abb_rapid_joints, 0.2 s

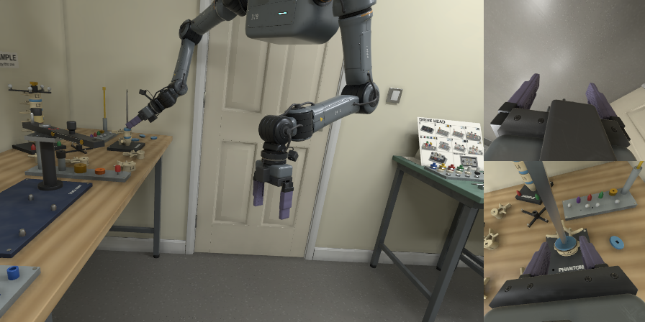R joints 13 74 -84 93 33 -42 -79, 353 -568 938, 63 -43 -65, -57 -82 0, 57. L joints -26 7 0 106 -1 -80 1, 273 301 884, 0 11 -99, -5 -99 -11, 94. Torso joints 658. Base. Camera 789 771 1213, -62 -73 -29, -78 62 11
T_ROB_R: MoveAbsJ [13.2,73.9,-84.4,93.4,32.6,-41.9,-78.8], vmax, fine, tool0;
T_ROB_R: g_MoveTo 57.2;
T_ROB_L: MoveAbsJ [-25.8,6.8,0.4,106.0,-1.5,-80.2,1.1], vmax, fine, tool0;
T_ROB_L: g_MoveTo 94.0;
Set_torso [657.8];
Set_base [0.0,0.0,0.0];

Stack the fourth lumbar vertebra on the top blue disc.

T_ROB_R: MoveAbsJ [12.6,73.0,-84.8,99.8,37.8,-49.1,-83.7], vmax, fine, tool0;
T_ROB_R: g_MoveTo 60.2;
T_ROB_L: MoveAbsJ [-25.8,6.8,0.5,106.0,-1.5,-80.2,1.1], vmax, fine, tool0;
Set_base [0.0,-0.1,0.0];
